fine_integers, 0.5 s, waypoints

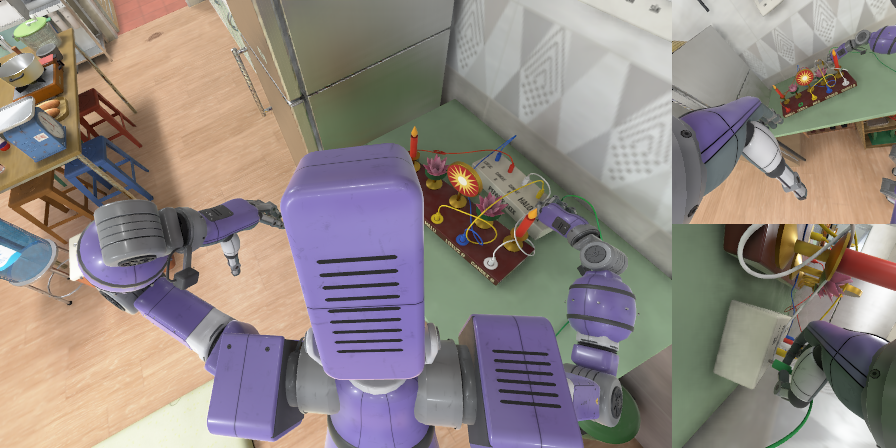R 568 -475 87, 84 -42 -34, 44 90 -2, 2, tips 18 34 106, 18 58 108, 6 45 62, -10 44 55. L 267 217 429, 0 0 -100, -82 57 0, 96, tips 15 12 123, 21 -106 124, 4 -106 125, -13 -107 122. Base. Camera 28 -32 924, 49 19 -85, 8 -98 -17
56782,-47463,8708,4242,18812,-3266,224,1788,3402,10619,1832,5760,10813,603,4492,6224,-989,4365,5535,26722,21743,42925,-14553,27838,-78,9600,1507,1205,12307,2107,-10569,12422,401,-10622,12529,-1250,-10689,12155,0,0,0

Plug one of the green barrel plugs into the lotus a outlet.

56772,-47439,8024,4336,18825,-3145,44,2036,4616,10005,2134,4559,10108,603,4495,6216,-988,4373,5537,26734,21735,42918,-14552,27839,-75,9600,1507,1206,12307,2107,-10569,12422,400,-10622,12529,-1250,-10689,12155,3,1,0
